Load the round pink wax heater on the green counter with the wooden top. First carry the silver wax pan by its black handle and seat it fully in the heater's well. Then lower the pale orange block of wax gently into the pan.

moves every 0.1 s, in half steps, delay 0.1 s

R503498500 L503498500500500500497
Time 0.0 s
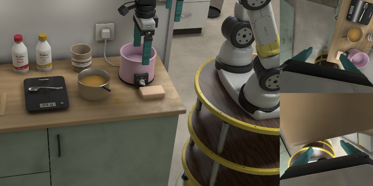C537 R554726696500600500476500597110e639643713 L519714592500600500476500597110e607651601

L500504503499504501500
L496512507500510503491
L487522513500518506500
L483532517499524507493
L480536520500530508500
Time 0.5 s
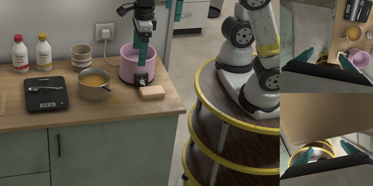C537 R554725695500600500476500597110e639643713 L517717593498600500483500599101e607651601

L479540521500534508493
L477542523499534510500
L476542524500534511494
L476542524503534511500
L476542524503534511493
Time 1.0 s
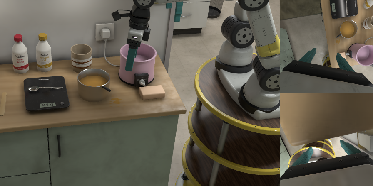C537 R554725696500600500476500597110e639643713 L510729600489599502517500598081e606652601

L476542524503534508500
L477540525503534508493
L477542525504534510500
R503500500 L477542525504534510493
L476544527506534508500
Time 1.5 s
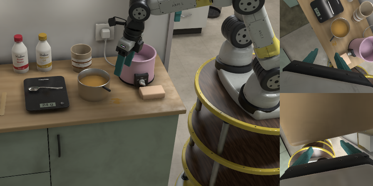C537 R554725696500600500476500597110e639643713 L503741607483598510548500588060e601654599

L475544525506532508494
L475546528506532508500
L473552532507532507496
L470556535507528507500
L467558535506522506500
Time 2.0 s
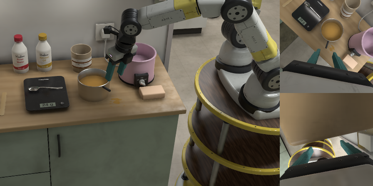C537 R554726696500600500476500597110e639643713 L496754614481596520571500570050e593660595

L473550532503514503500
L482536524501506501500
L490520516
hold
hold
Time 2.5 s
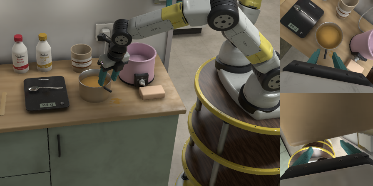C537 R554726696500600500476500597110e639643713 L489766622481595524579500562050e583668594

hold
L501498499
L504498496
L517500486
L530502473
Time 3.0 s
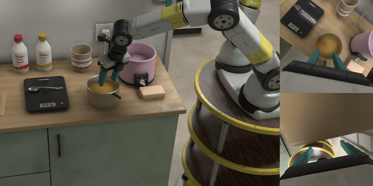C537 R554726696500600500476500597110e639643713 L490766621481595524579500562050e584668594

L535512468500498503500
L533524470
L516536487
L500542503
L496540510
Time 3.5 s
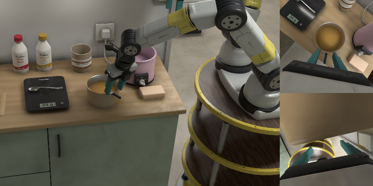C537 R554726696500600500476500597110e639643713 L496771615480595524578501563050e588666590

L497528508
L497526506499500499460
L497526506499498499460
L499526504497498500460
hold
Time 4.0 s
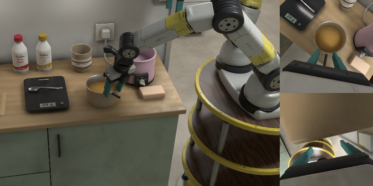C537 R554725695500600500476500597110e639643713 L495774616480595525578500563050e585668590

L501526504
L504526501497500497465
L506528503
hold
L506524503
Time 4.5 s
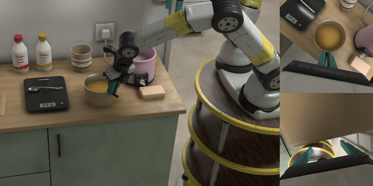C537 R554726696500600500476500597110e638643713 L494774616480595525578501563009e585668590

L506508503
L506488503
L507458501
L504426501
L503412500
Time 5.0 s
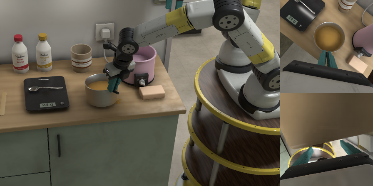C537 R553726695500600500476500597110e639643713 L495769616481595524578500563009e587666591

L503408503500502500500
L506408508501506501500
L513412518501512501500
L521422533500520500500
L528436545500526500500
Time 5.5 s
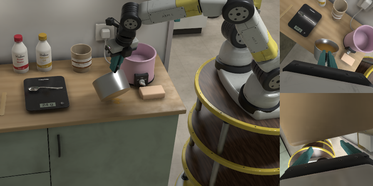C537 R554726695500600500476500597110e639643713 L497745619482595525582500558009e594660593

L531462551501530501500
L534482554501532501500
L535496555500534500500
L534498557500534500500
L535500555500534500500
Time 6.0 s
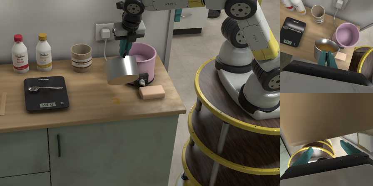C537 R554726696500600500476500597110e639643713 L505739634490595529595500531009e597657596

L535500555500534500500
L537500557501534499500
L535500555504532499500
L530504544501528499500
L520504528500518500500
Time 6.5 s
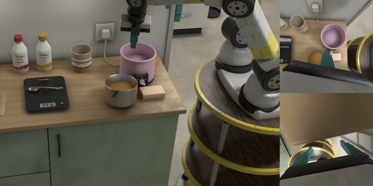C537 R554726696500600500476500597110e639643713 L514739648500595531600501500000e596657598

hold
hold
hold
L503500500500500500500
hold
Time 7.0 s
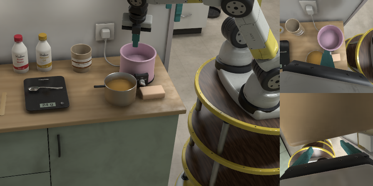C537 R554726696500600500476500597110e639643713 L515740651501595531600501495000e596657599

L503498500
hold
hold
L497500497497494500500
L492504492497488500510
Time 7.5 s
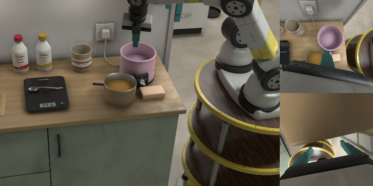C537 R554726696500600500476500597110e639643713 L515740651501595531600500495000e596657599

L484508487496480499508
L482510484492474497510
L479510482490470496500
L477510480490468496515
L476510482492466497500
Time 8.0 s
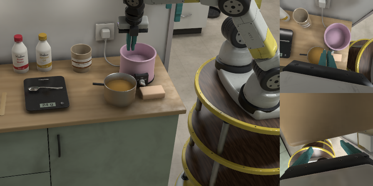C537 R554726696500600500476500597110e639643713 L510742647498597524598498518006e594658602

L477512480490466496510
L477512480492466494500
L477510480492466494504
L477510480492468494500
L477510480493468493504
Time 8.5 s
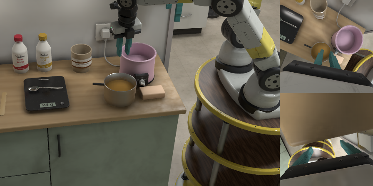C537 R554726696500600500476500597110e639643713 L503746642496599515587496548024e589661606

L477512480494466492500
L479512482493466493505
L479512482493468493500
L479510482496468493504
L479510482497466492500
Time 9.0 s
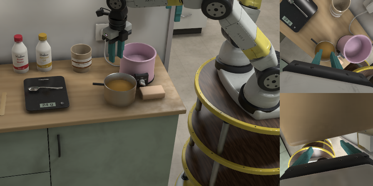C537 R554726696500600500476500597110e639643713 L496749637500600509568493573037e581666610

L479510482497466492505
L480512483497468492500
L482512484497468492503
L482514484499468490500
L482514487499468490500
